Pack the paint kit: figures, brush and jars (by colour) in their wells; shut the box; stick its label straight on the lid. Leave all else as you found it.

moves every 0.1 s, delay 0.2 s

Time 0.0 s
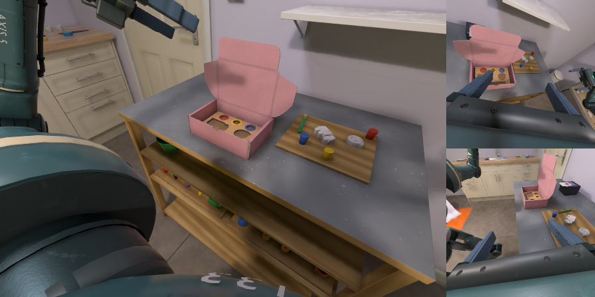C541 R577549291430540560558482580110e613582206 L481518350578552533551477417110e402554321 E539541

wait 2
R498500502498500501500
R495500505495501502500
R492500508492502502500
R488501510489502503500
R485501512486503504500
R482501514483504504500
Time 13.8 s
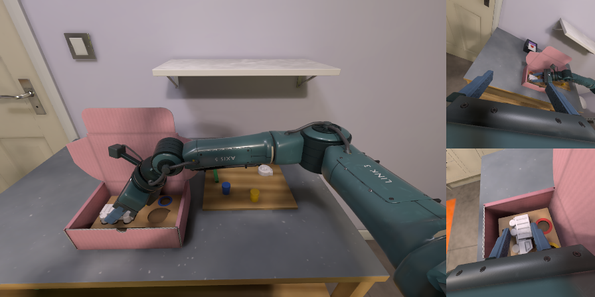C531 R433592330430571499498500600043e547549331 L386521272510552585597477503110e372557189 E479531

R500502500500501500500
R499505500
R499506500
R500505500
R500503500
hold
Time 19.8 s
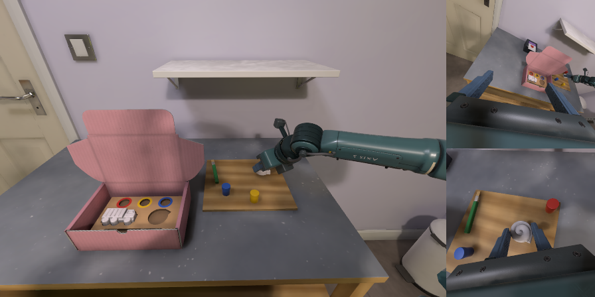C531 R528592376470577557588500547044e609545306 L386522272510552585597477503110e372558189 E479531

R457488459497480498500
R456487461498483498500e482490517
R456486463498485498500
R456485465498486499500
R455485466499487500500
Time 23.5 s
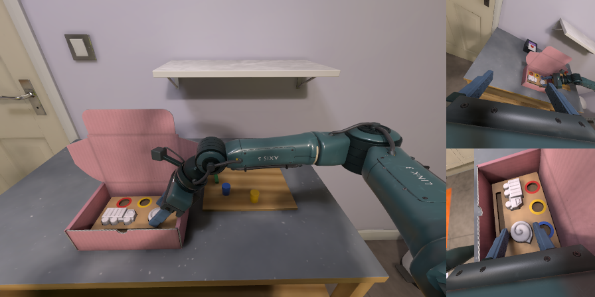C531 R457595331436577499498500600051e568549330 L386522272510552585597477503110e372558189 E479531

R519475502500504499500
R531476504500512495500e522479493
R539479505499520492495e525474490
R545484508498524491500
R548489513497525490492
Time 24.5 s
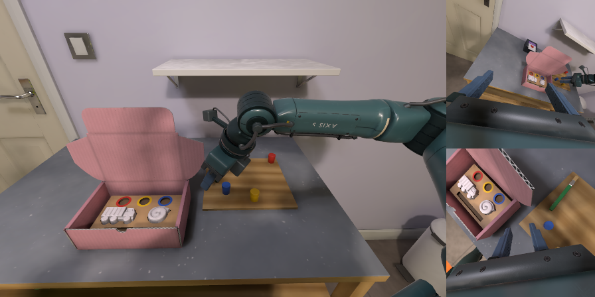C531 R493578343462589524555501583036e587534322 L386521272510552585597477503110e371557189 E479531

R510510547493525493500e476495512
R497512547493525494500e464496516
R487514545493525495500
R482514538494524496500
R481514529494523497500
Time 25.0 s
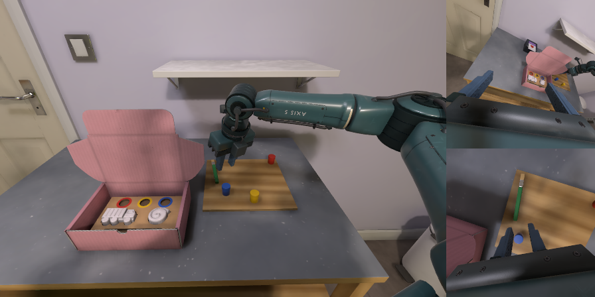C531 R499584368486596524587501549031e579533325 L386522272510552585597477503110e372558189 E479531

R485511519495518498500
R491508510496513499500
R496504504
R498501501500502500500
hold
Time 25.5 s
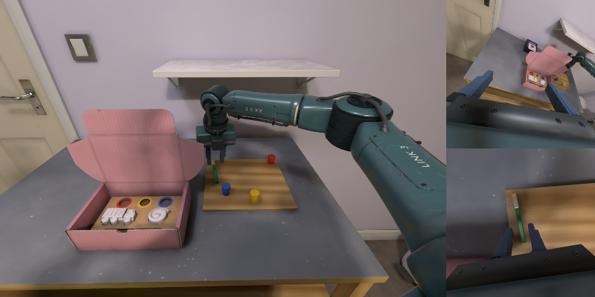C531 R492590379497599517599500516031e558535331 L386522272510552585597477503110e372558189 E479531

hold
R499508503
R499517506
R499520504
R500518501
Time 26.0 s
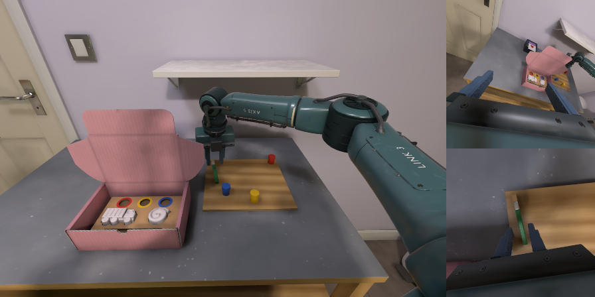C531 R491592380497598517599500516031e557536331 L386522272510552585597477503110e372558189 E479531

R500514500
R500511500
hold
R500501500
R500500500500500500477
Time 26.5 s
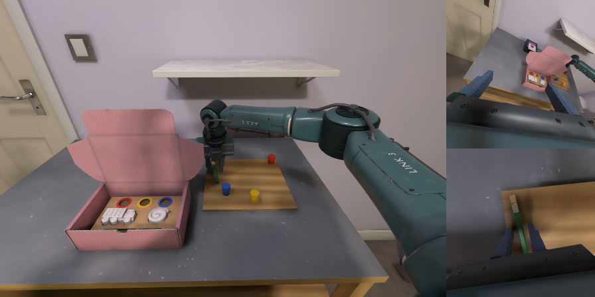C531 R491600381497598517599500516031e556540331 L386522272510552585597477503110e372558189 E479531

hold
hold
hold
hold
hold
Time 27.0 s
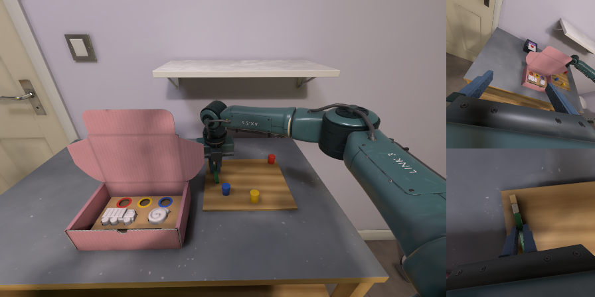C531 R491600381497598517599500516011e556541331 L386522272510552585597477503110e372558189 E479531

R500500500500500500497
R500500500500500500497
R500500500500500500497
R500500500500500500497
R500500500500500500497
R500500500500500500497
R500500500500500500497
R500500500500500500497
R500500500500500500497
R500500500500500500497
R501497499500500500497
R507486492500499500497
R514475483500496500497
R522471471498489500497
R525474460497481499497
R523476452496478499497e538488488
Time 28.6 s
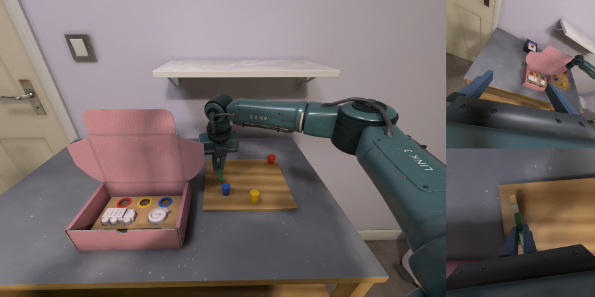C531 R495593376496598517598500521011e561538331 L386522272510552585597477503110e372558189 E479531

R519476448495478498497e531489488
R511474447494477497497e521488490
R502473448495476497497
R489473451496476497504
R476475454498476498500
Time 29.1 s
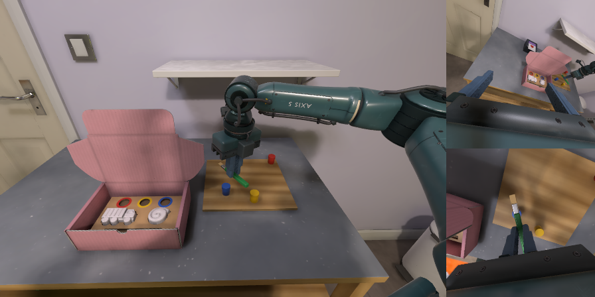C531 R505579349494600508581500558011e580531325 L386522272510552585597477503110e372558189 E479531

R463483461499476500500
R453492469500476502500
R447501477501478503500
R444509483502481504500e455498507
R444516488501482505500
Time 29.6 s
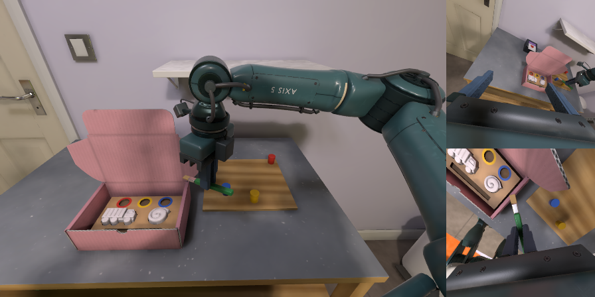C531 R488570328493600504548500588011e569525327 L386522272510552585597477503110e372558189 E479531

R446521491501482505500
R448527493501482504500
R451531495501483504500
R459533496501484503500
R469532497501486502500
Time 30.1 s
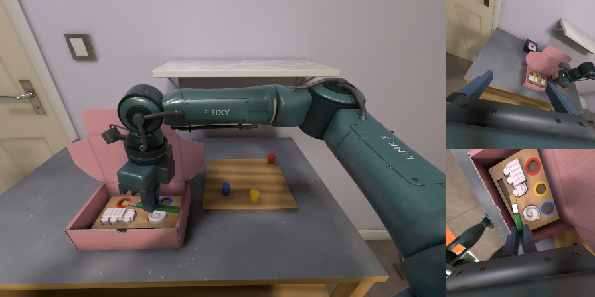C531 R458581322485599502515500599011e543529330 L386521272510552585597477503110e372558189 E479531

R483524499500491501500
R494515500
R500507501
hold
hold
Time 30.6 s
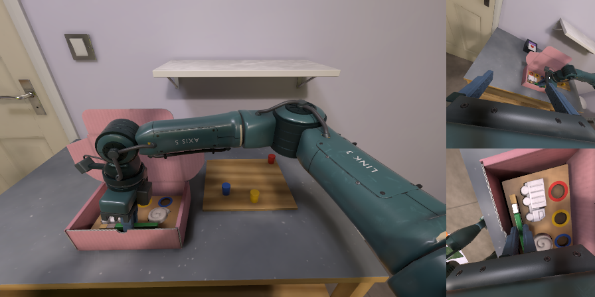C531 R447593320483599499498500600011e531538329 L386521272510552585597477503110e372558189 E479531

R500500500
hold
R501502499
R502503499
R501503499
hold
R500500500
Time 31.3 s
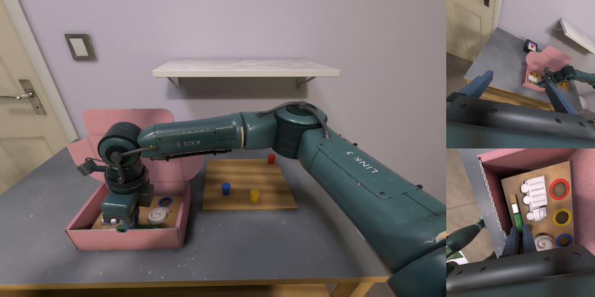C531 R447594320483599500498500600011e531538329 L386521272510552585597477503110e372558189 E479531

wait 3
R499500500500501503500
R498500500500501505500
R499503500
R500505500
R501504500
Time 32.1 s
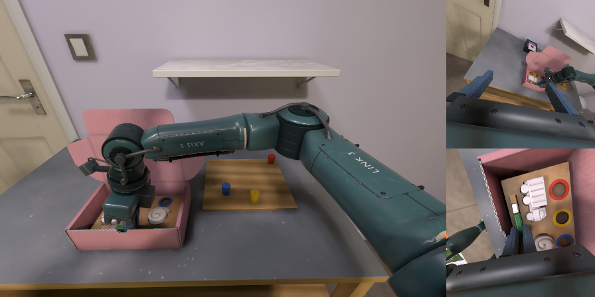C531 R447594320479598500499500600011e533539329 L386521272510552585597477503110e372558189 E479531

R503501500
R502501500500500498500
R501501500500500496500
hold
R500500500500500499500
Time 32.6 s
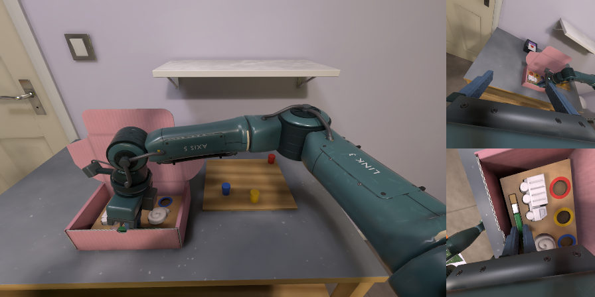C531 R448596320480598500499500600011e533540329 L386521272510552585597477503110e371558189 E479531

hold
hold
R500500500500500500510
R500500500500500500505
R500499500
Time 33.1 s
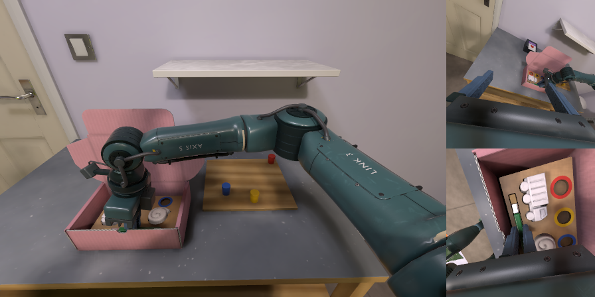C531 R448596320482598500499500600012e532539329 L386521272510552585597477503110e372558189 E479531

R500495500
R501490501
R508482506500502501500
R516475511500505502500
R529475515501513506500
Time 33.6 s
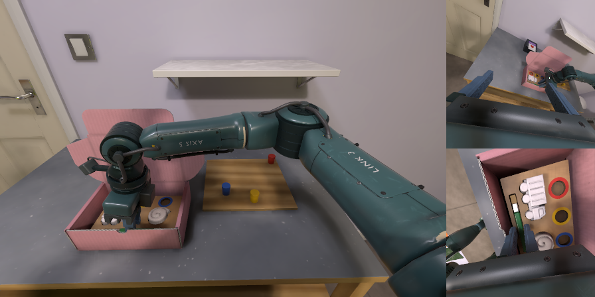C531 R448593321482598500499500600016e532538329 L386522272510552585597477503110e372558189 E479531

R540479517501520509504
R547484519502523511500
R549487521503523511506e566497494
R549491523504523511500e565498488
R548494526505523511504
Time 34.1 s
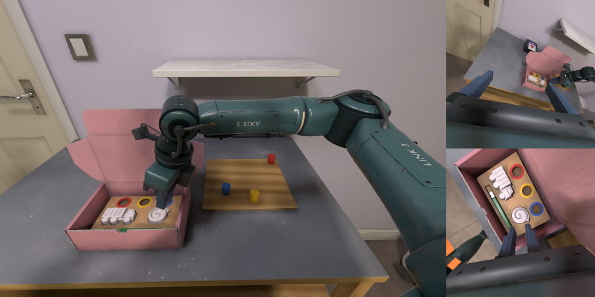C531 R468582330469594510530500595024e556534331 L386522272510552585597477503110e372558189 E479531

R547497530506524510500
R547500534507524508505
R545503537507525507500
R543505539507525506505
R542506541507525504500
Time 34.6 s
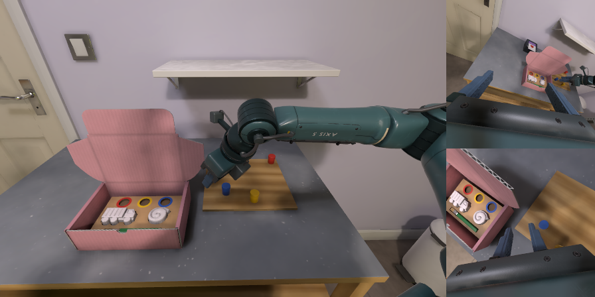C531 R494579347462585537569500572033e588536322 L386522272510552585597477503110e372558189 E479531

R541505543507525503504e517504488
R541504544507524503500
R541503544507522503500
R542503543507520502500
R541502542506516501500
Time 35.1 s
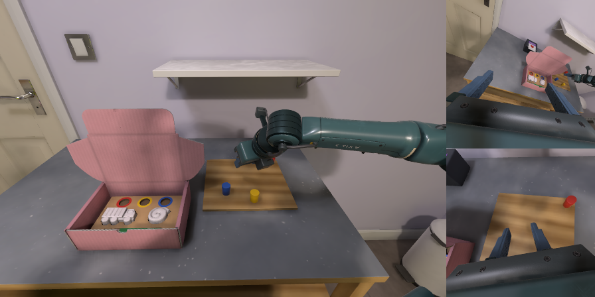C531 R517582370478576562594500534042e600541314 L386521272510552585597477503110e372558189 E479531

R539503541504509500500
R537504538e507501493
R531506531e505500495
R522506523e503500497
R512505512
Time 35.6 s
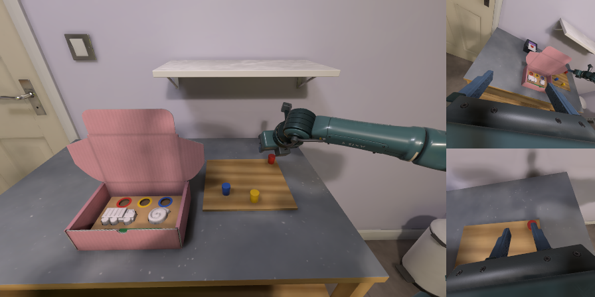C531 R538584392489571570599500515042e605543310 L386522272510552585597477503110e372558189 E479531

hold
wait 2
R500500500
R500502500
R499509502
R499516503
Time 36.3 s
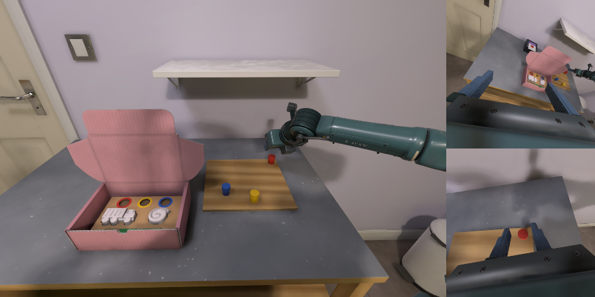C531 R542586397489571570599500515042e606544309 L386522272510552585597477503110e372558189 E479531

R499518502
R500517501
R500513500
R500510500
R500505500
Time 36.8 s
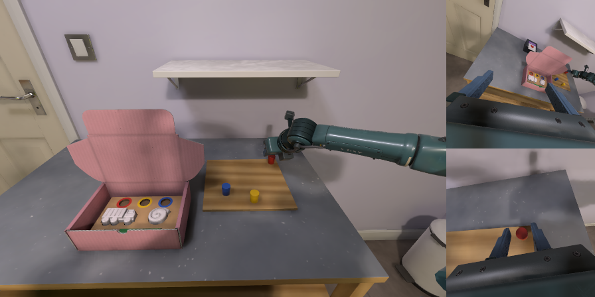C531 R542593398489571570599500515042e605546310 L386522272510552585597477503110e372558189 E479531

R500502500
hold
R500500500500500500478
hold
hold
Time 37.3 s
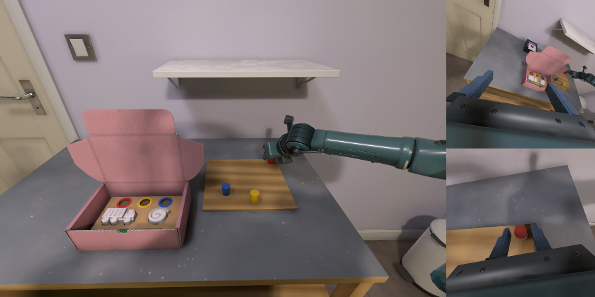C531 R542596398489571570599500515042e604547310 L386522272510552585597477503110e372558189 E479531

hold
hold
hold
R500500500500500500496
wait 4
R490490491
R479481482
R469480473500498500500
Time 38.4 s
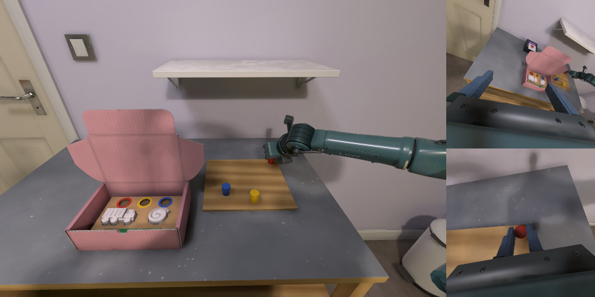C531 R542596398489571570599500515024e604547310 L386522272510552585597477503110e372558189 E479531

R463485467500495500500e494493505 Le500499500
R460490463499492500500
R459492462499490500500
R460493461499489500500
R461492461499489500500
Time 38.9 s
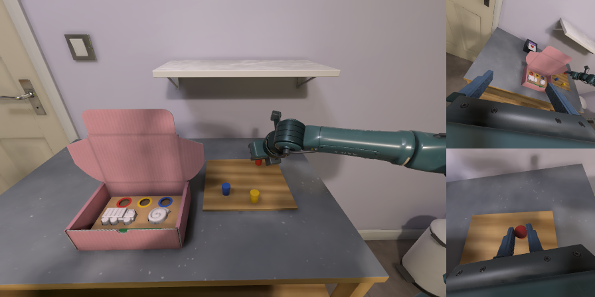C531 R526587382485571569598500522024e602544313 L386522272510552585597477503110e372558189 E479531

R462491460499490500500e486494511
R464488459499490500500e485491511
R465486458499489500500e483490511
R464485459499489500500
R461485464499490499500
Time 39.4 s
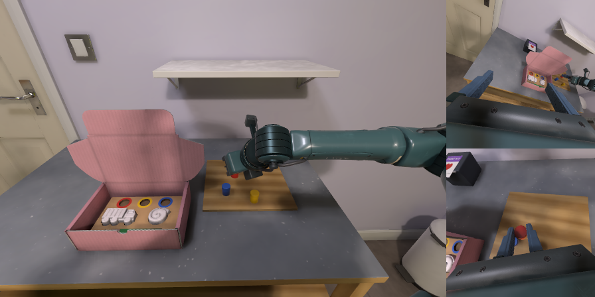C531 R505582360472571564591500541024e595541318 L386522272510552585597477503110e372558189 E479531

R457487470500492500500
R451493478500493500500e452490519
R448499486500494500500e448493517
R446505493500496501500e448500514
R446508497501497501500e448504510
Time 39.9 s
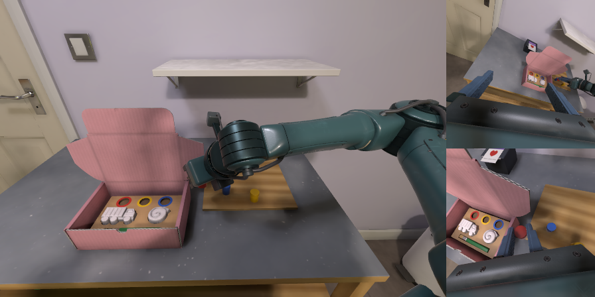C531 R482575342462572558583500556024e576536327 L386521272510552585597477503110e371558189 E479531

R446510500501497501500e447505505
R446512503e450507502
R447513506501498501500e453510499
R449514507e456510496
R457516508501499501500e462510494
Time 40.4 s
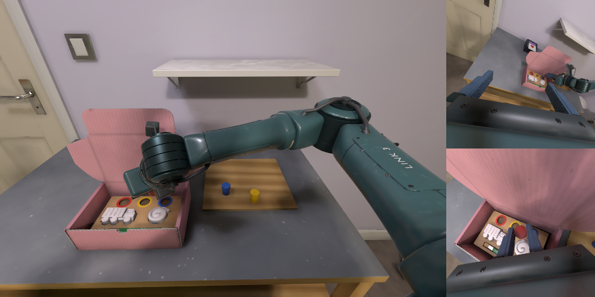C531 R452580340458572556580500560024e547537331 L386522272510552585597477503110e372558189 E479531

R467516508501499501500
R482514506
R494510503
R500506501
hold
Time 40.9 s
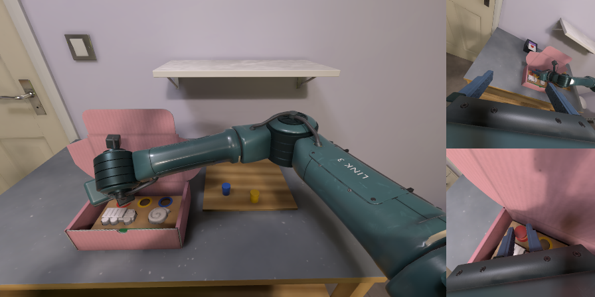C531 R432588343457571556579500562024e529543328 L386522272510552585597477503110e372558189 E479531

hold
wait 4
R501500501
hold
hold
hold
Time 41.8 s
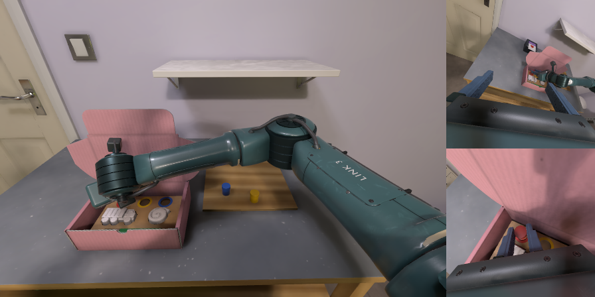C531 R432589343456571556579500562024e529544328 L386522272510552585597477503110e372558189 E479531

R499500499
R498501499
R498504499
R499506500
R500507500
R500507500
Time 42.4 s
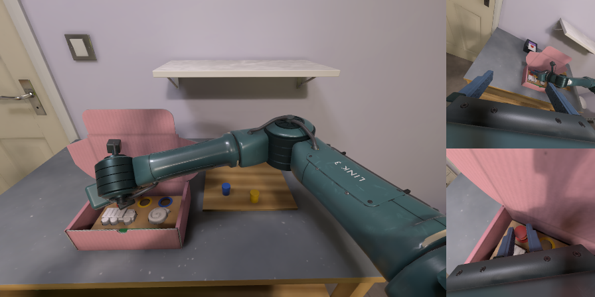C531 R431590343456571556579500562024e529544328 L386522272510552585597477503110e372558189 E479531

R500504500500499500500
hold
hold
hold
R500500500500500500510
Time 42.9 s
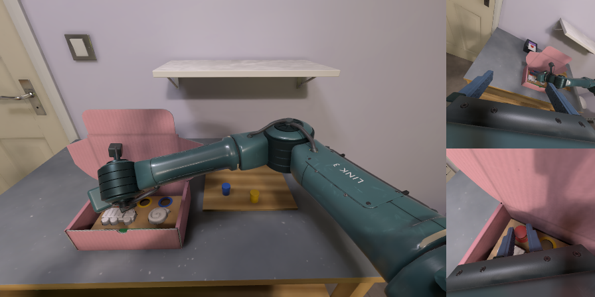C531 R431593343456571555578500562024e529546328 L386522272510552585597477503110e372558189 E479531

R500500500500500500507
hold
hold
R500496500
R500487500
R507480498
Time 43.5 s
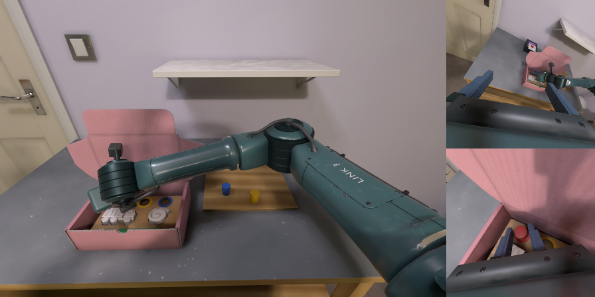C531 R431592343456571555578500562031e529546328 L386522272510552585597477503110e372558189 E479531

R520478495
R535481494499503499500
R549486496497509498500e533486505
R557491498495513497503e537488504
R560495498493515495500e536491502
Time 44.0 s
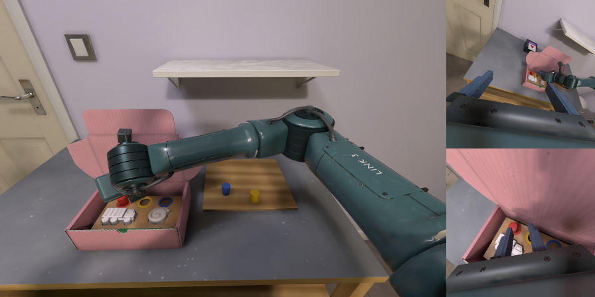C531 R442582341458571556580500560031e536541330 L386522272510552585597477503110e372558189 E479531

R561497499492516495504e537494500
R561497501493518496500e537495498
R560499505494516497504e542498496
R558502510496510498500e548501492
R557504513498506499500
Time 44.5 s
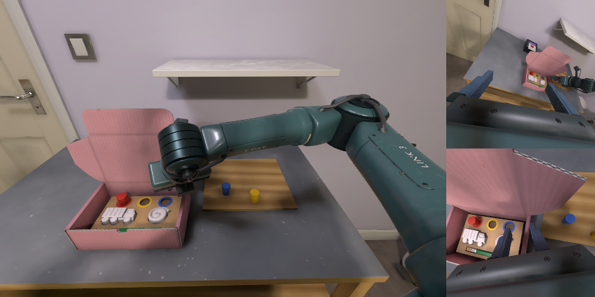C531 R475579341479580556594500534042e556536331 L386521272510552585597477503110e372558189 E479531

R557505512
R556506511
R555507510
R549508507500500500503
R539510503e539505471
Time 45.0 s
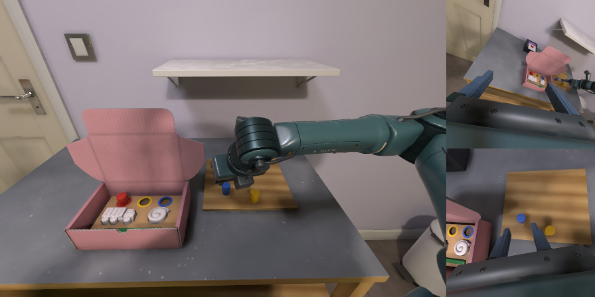C531 R506582348484582555596500527042e587539323 L386521272510552585597477503110e372558189 E479531

R524508500
R510504500
hold
hold
hold
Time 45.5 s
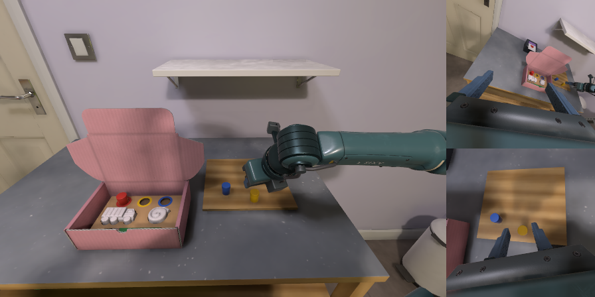C531 R521585349484582555596500528045e604541311 L386521272510552585597477503110e372558189 E479531

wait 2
R500508502
R500517504
R500520503
R500517501
R500514500
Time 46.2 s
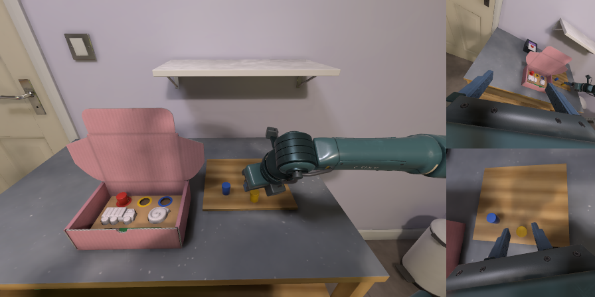C531 R521590351484582555596500527045e604543311 L386521272510552585597477503110e372558189 E479531

R500511500
hold
R500501500
hold
R500500500499500500475
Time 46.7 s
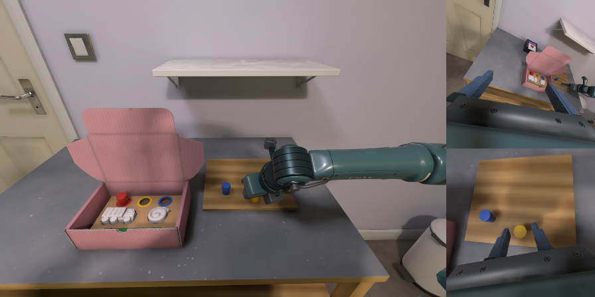C531 R520596351484582556596500527045e604545311 L386521272510552585597477503110e372558189 E479531

hold
hold
hold
hold
hold
hold
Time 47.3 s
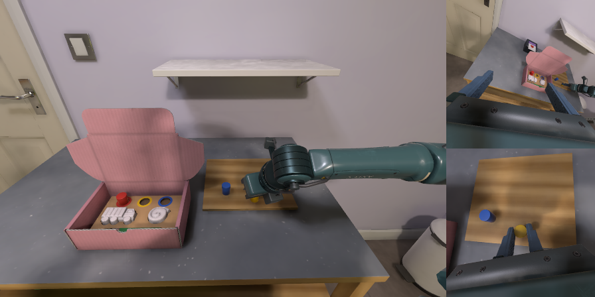C531 R520596351484582555596500527024e604545311 L386521272510552585597477503110e372558189 E479531

hold
R488488496
R475476492
R460474491e463485528
R450479493
R445482493
R444482492501499500500
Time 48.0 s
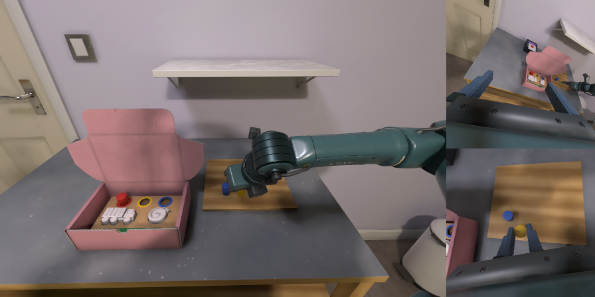C531 R507587348484582555596500527024e594542318 L386521272510552585597477503110e371558189 E479531

R446479489501497500500
R447479486500495500500e447485511
R445488488499494500500e448489507
R442499492500493500500e448497504
R442510498500494501500e450505501
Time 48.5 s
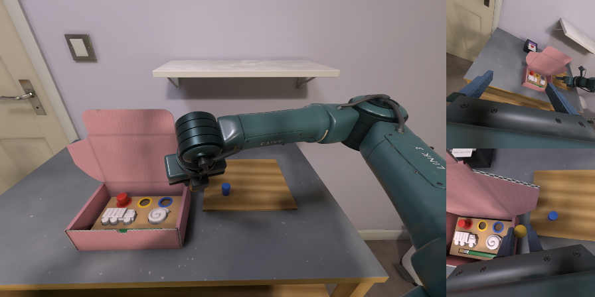C531 R477577341482582554595500532024e563535330 L386522272510552585597477503110e372558189 E479531

R445517503501496501500e453508498
R454522508
R465524511501498501500
R481520509
R494515504
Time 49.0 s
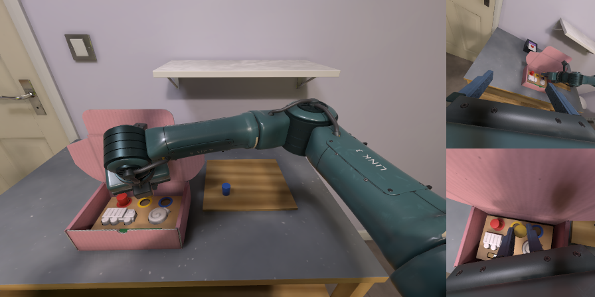C531 R449584342478582553592499539024e536537330 L386522272510552585597477503110e372558189 E479531

hold
R500503501
hold
hold
R501502500
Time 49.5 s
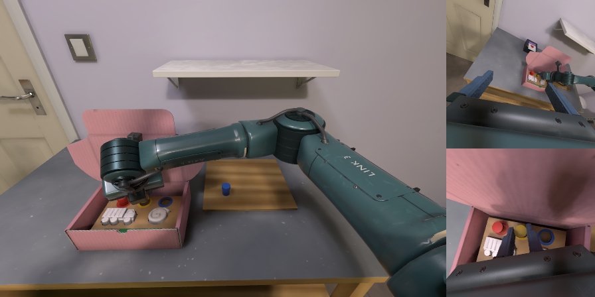C531 R445589343477582553592500540024e532541329 L386522272510552585597477503110e372558189 E479531

R501504500
R500506500
R500506500
R500505500
R500505500
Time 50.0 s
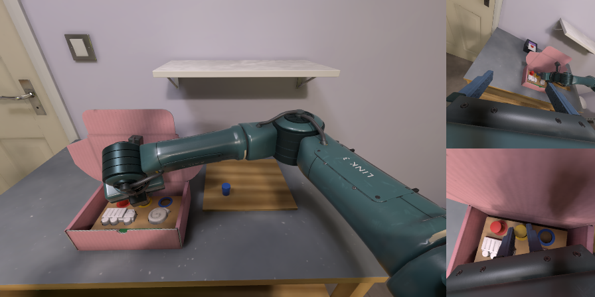C531 R446591343477582553592500540024e532542329 L386522272510552585597477503110e372558189 E479531

hold
hold
hold
R500500500500500500510
R500500500500500500507
hold
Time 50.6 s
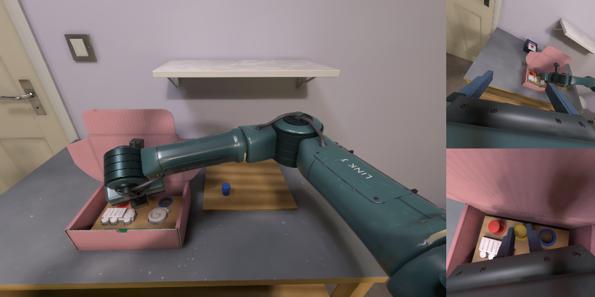C531 R446593343477582553592500540024e532543329 L386522272510552585597477503110e372558189 E479531

hold
R500495500
R500487500
R506480497
R518476491
